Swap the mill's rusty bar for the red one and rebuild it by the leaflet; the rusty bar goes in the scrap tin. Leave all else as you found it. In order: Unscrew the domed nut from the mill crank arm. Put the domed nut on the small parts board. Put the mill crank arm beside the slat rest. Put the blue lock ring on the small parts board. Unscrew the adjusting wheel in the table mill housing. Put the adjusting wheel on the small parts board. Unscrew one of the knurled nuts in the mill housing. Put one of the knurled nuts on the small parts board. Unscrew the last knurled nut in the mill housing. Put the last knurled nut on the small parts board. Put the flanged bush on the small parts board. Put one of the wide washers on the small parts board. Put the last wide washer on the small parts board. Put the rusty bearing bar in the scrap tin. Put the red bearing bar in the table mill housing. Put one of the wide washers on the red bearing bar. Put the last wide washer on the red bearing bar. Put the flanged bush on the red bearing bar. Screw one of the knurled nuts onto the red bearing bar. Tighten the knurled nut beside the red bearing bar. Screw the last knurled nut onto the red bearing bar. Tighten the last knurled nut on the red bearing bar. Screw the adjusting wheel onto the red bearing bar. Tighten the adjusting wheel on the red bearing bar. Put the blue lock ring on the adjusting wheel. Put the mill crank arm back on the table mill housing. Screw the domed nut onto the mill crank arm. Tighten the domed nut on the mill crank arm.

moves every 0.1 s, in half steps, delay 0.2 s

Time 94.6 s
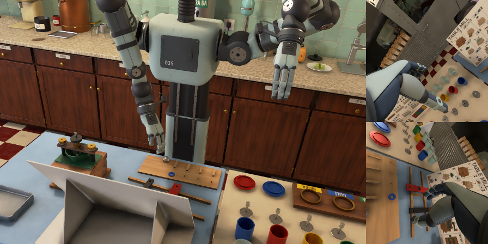C531 R486660477500600501531501405050t513508604i520571605m505571605r492534555e451546504 L568585440500600500525500597081t513510603i518411604m503411605r489410602e616551509

R458476494500592503500t500502500i500499500e546508494
R455476494500598503500t500506500i500497500m500496500r500500499e555498502
R455476497500604503500t500499500i500499500m500499500r500500501e549498505
R455478497500606503500e530504501
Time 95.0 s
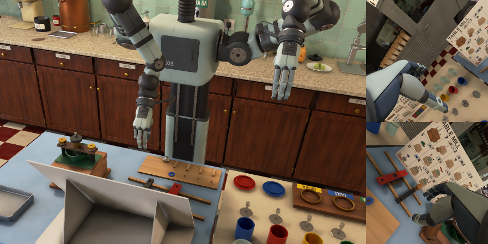C531 R477654476501600500465501406047t513511604i520570605m505570605r492534555e459547504 L567585439500600500525500597081t513510603i518411604m503411605r489410602e616551509

R455480497500606503500e513510494
R455480497501606502500e508512493
R452480497501606502500e501514492
R452482497501604502500e495518488
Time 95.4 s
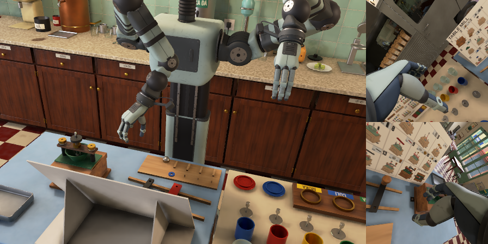C531 R467649475500600499409500459046t513510604i520569605m505569605r492534556e463548503 L568585440500600500525500597081t513510603i518411604m503411605r489410602e616551509

R453482498501604502500e495518488
R453482498500604500500e495516488
R451484498500604500500e488518486
R448484498500602500500e480520486
